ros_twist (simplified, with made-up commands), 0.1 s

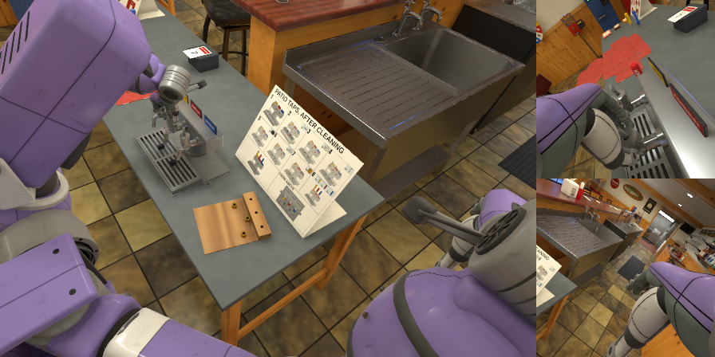R 498 -453 522, 21 7 -97, 97 12 22, 96, tips 15 -12 123, 21 106 124, 4 106 125, -12 107 122. L 466 367 180, 4 1 -100, 8 -100 -1, 29, tips 15 -21 124, 24 -64 125, 7 -66 125, -10 -40 66. Base. Camera 147 -443 857, 47 47 -75, 78 -61 10

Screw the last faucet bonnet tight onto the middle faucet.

right_twist: {linear: {x: 0.000, y: 0.000, z: 0.000}, angular: {x: 0.00, y: 0.00, z: 0.00}}
right_gripper: {position: 0.096}
right_thumb: {thumb_x: 0.000, thumb_y: 0.000, thumb_z: 0.000}
right_index: {index_x: 0.000, index_y: 0.000, index_z: 0.000}
right_middle: {middle_x: 0.000, middle_y: 0.000, middle_z: 0.000}
right_ring: {ring_x: 0.000, ring_y: 0.000, ring_z: 0.000}
left_twist: {linear: {x: 0.000, y: 0.000, z: 0.000}, angular: {x: 0.00, y: 0.00, z: -1.96}}
left_gripper: {position: 0.011}
left_thumb: {thumb_x: 0.010, thumb_y: -0.086, thumb_z: -0.020}
left_index: {index_x: -0.009, index_y: 0.041, index_z: -0.012}
left_middle: {middle_x: -0.005, middle_y: 0.040, middle_z: -0.014}
left_ring: {ring_x: 0.000, ring_y: -0.001, ring_z: -0.020}
cmd_vel: {linear: {x: 0.000, y: 0.000}, angular: {z: 0.00}}
